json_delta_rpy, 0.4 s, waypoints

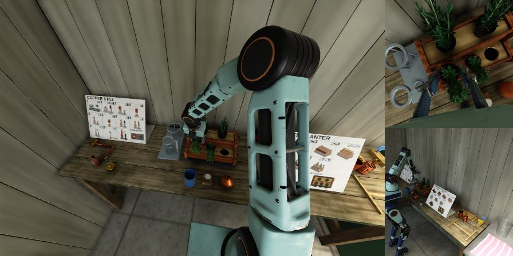R 519 197 150, 33 -7 -94, -17 -98 1, 54. Base. Camera 1 147 759, 70 11 -71, 15 -99 0

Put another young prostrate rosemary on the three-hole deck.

{"arm": {"position": {"x": -2.0, "y": -0.3, "z": -8.0}, "grip": 0.32}, "base": {"forward": -0.1, "left": 0.4, "turn_left": 0.0}}
